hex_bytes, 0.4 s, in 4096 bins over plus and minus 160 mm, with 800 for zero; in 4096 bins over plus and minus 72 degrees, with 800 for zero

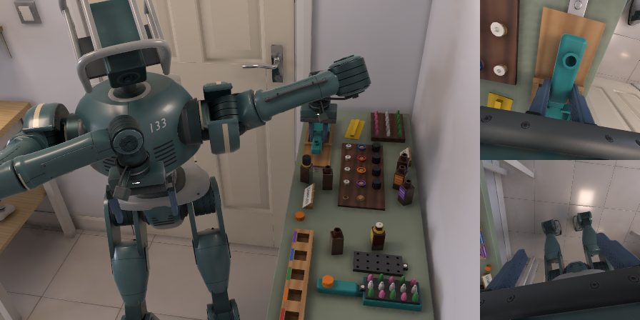R -257 710 747, 0 100 0, -99 0 -12, 110. L 187 906 1261, 0 100 2, -98 0 21, 29. Base. Camera 952, -5 61 79, 100 7 0

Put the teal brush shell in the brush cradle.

80080080080080080000086B7FA81C82D7F47FED04800800800
